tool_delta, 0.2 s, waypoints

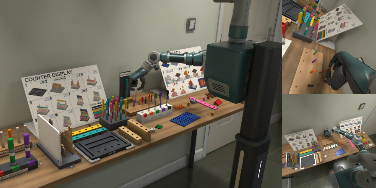R -4 683 1768, -1 100 2, -97 0 -26, 5, tips 18 33 107, 18 61 108, 6 43 74, -10 40 66, -21 39 59. Base. Camera 785, 1 37 93, 100 -4 0

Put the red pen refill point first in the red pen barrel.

R500500500500500501495t500505500i501494500m500500500r500500500l500500500 B500499500
